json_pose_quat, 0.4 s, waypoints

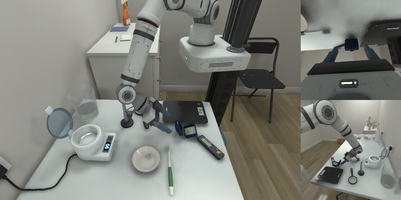R 328 468 80, -71 8 -69, -11 -99 0, 84. Camera 419 914 568, -4 -78 -63, -100 7 -3
{"arm": {"position": [0.328, 0.468, 0.080], "rotation": [0.023, -0.919, 0.052, 0.390], "gripper": 0.084}}

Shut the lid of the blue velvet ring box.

{"arm": {"position": [0.293, 0.471, 0.055], "rotation": [0.023, -0.919, 0.052, 0.391], "gripper": 0.079}}
